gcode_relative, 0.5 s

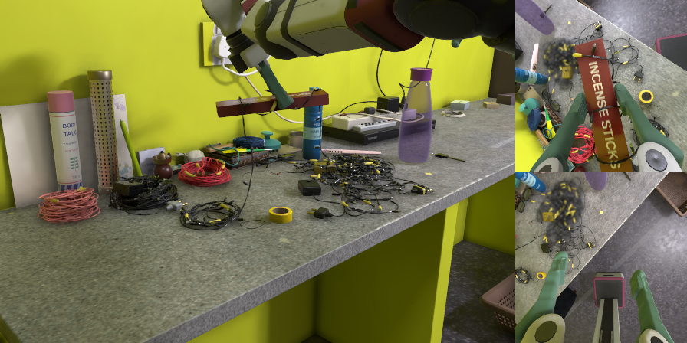R 620 -50 312, 22 12 -97, -31 -93 -18, 100. L 590 353 217, 18 -52 -83, -98 -19 -9, 43. Camera -392 372 355, 96 3 -29, 3 -100 0

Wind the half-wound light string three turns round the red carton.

T2 G91 G1 X0.0 Y0.0 Z0.0 A0.0 B0.0 C0.0 S34.7
